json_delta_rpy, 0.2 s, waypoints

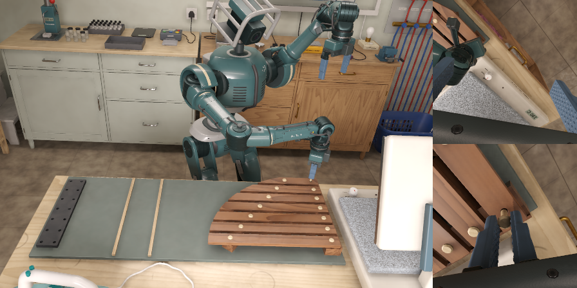R 498 18 90, 0 0 -100, -54 84 0, 15. L 414 117 451, 1 0 -100, 0 100 0, 110. Base. Camera 1175 -984 952, -66 52 -55, 59 81 5

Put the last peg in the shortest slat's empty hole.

{"right": {"position": {"x": 0.0, "y": 0.0, "z": -6.0}, "rotation": {"roll": 0.0, "pitch": 0.0, "yaw": -0.3}, "grip": 0.00}, "left": {"position": {"x": 0.1, "y": -1.0, "z": 0.0}, "rotation": {"roll": 0.0, "pitch": 0.3, "yaw": 0.0}}, "base": {"forward": 0.0, "left": -0.2, "turn_left": 0.0}}
